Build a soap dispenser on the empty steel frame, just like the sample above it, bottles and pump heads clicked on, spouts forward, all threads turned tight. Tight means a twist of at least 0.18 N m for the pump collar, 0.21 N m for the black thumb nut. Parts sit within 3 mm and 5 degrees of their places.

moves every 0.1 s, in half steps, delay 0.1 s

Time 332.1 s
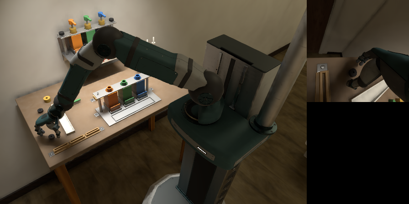C543 R385712423500600500401500517065t515507624i521587626m504587625e468590412

hold
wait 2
R500512500t500505500i500496500m500495500
R500522500
R500524500t500505500i500496500m500495500
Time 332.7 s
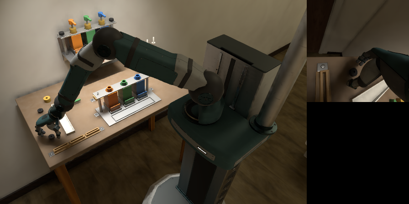C543 R385714423500600500402500517060t515509624i521585626m504584625e467591412

R500516500t500504500i500496500m500495500
R500506500t500504500i500495500m500495500
Rt500504500i500495500m500495500
Rt500504500i500495500m500495500
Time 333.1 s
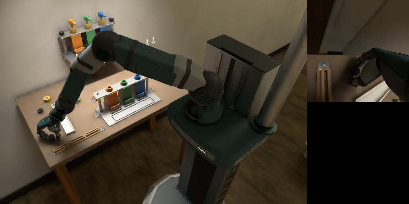C543 R385717423500600500402500517049t515514624i521580626m504578625e466593413

Rt500504500i500495500m500495500
Rt500504500i500494500m500495500
Rt500504500i500494500m500495500
Rt500504500i500494500m500495500
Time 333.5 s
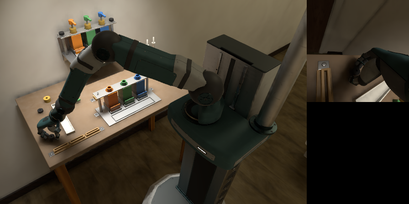C543 R385717423500600500402500517039t515519624i521573626m504572625e466593413

Rt500504500i500494500m500495500
Rt500504500i500494500m500495500
Rt500504500i500494500m500495500
Rt500504500i500494500m500495500
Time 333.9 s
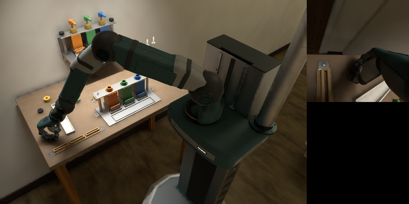C543 R385717423500600500402500517027t516523624i521566626m504566625e466593413

Rt500505500i500494500m500495500
Rt499500500i500498500m500495500
Rt500504499i500496499m500499499
Rt500510497i499493497m500498498
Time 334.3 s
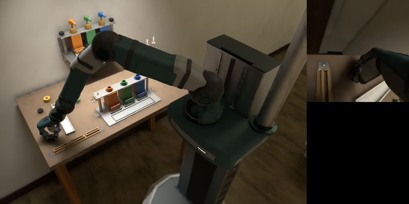C543 R385717423500600500402500517023t515524625i521562626m504561626e466593413

Rt501517496i499490497m500497498
R501496502t502517495i499490496m500496498
R510476512500502500500t502514497i499491497
R520454528500506500500t502511498i500492498m500496499
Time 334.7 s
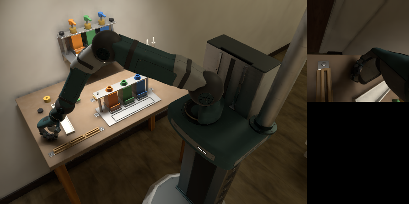C543 R386716423500600500402500517019t515527624i521560625m504562625e466593413

R538446549500510500500i500494498
R554450565500514500500
R560454571500514500500t501511497i499493497m500495498
R563454569499516498500t501513497i499492498
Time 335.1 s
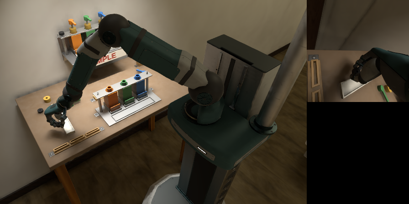C543 R395705434499600500403499526019t515527624i521560625m504562625e472582417

R565452568499516498500t501515496i499491497m500494498
R568452566501516497500
R573450565501516497500
R573450562502516499500
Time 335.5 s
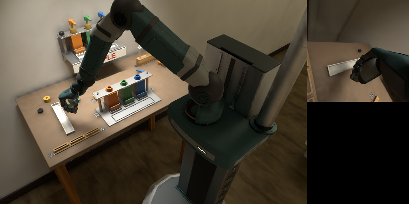C543 R409695448500600500407500537018t515527624i521559625m504562625e482571422

R575450559500516500500
R576450556499516498500
R577450553499516498500
R572454546499516498500
